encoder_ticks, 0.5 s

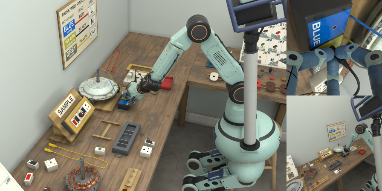R joints -13 22 120 -106 34 141, 534 -6 833, 61 -39 -69, 59 -36 72, 4, tips 0 -9 143, 10 4 144, -10 3 144. Torso joints 158. Base. Camera 86 1452 1894, 20 -80 -57, -96 -26 3
1905,2300,3410,841,2434,3656,4,0,-9,143,10,4,144,-10,3,144,158,0,0,2048

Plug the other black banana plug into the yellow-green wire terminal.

1907,2302,3408,843,2433,3653,32,0,-29,149,19,11,147,-18,11,147,158,0,0,2048
